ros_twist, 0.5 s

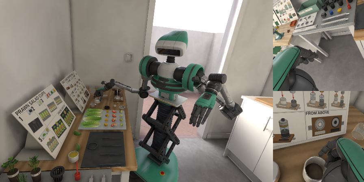R 329 -556 826, 38 5 -92, 15 -99 0, 46, tips 15 5 124, 15 88 125, 6 44 74, -10 40 66, -21 39 60. L 371 385 1064, 0 0 -100, -100 0 0, 96, tips 15 12 123, 21 -106 124, 4 -106 125, -13 -107 122, -28 -104 102. Base. Camera 1052 570 1397, -71 -62 -33, -68 73 10

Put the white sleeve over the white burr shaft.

right_twist: {linear: {x: -0.001, y: 0.000, z: -0.001}, angular: {x: 0.00, y: 0.00, z: 0.00}}
right_gripper: {position: 0.034}
right_thumb: {thumb_x: 0.000, thumb_y: 0.019, thumb_z: 0.000}
right_index: {index_x: 0.000, index_y: -0.020, index_z: 0.000}
right_middle: {middle_x: 0.000, middle_y: 0.000, middle_z: 0.000}
right_ring: {ring_x: 0.000, ring_y: 0.000, ring_z: 0.000}
right_little: {little_x: 0.000, little_y: 0.000, little_z: 0.000}
left_twist: {linear: {x: 0.000, y: 0.000, z: 0.000}, angular: {x: 0.00, y: 0.00, z: 0.00}}
left_gripper: {position: 0.096}
left_thumb: {thumb_x: 0.000, thumb_y: 0.000, thumb_z: 0.000}
left_index: {index_x: 0.000, index_y: 0.000, index_z: 0.000}
left_middle: {middle_x: 0.000, middle_y: 0.000, middle_z: 0.000}
left_ring: {ring_x: 0.000, ring_y: 0.000, ring_z: 0.000}
left_little: {little_x: 0.000, little_y: 0.000, little_z: 0.000}
cmd_vel: {linear: {x: 0.000, y: 0.000}, angular: {z: 0.000}}
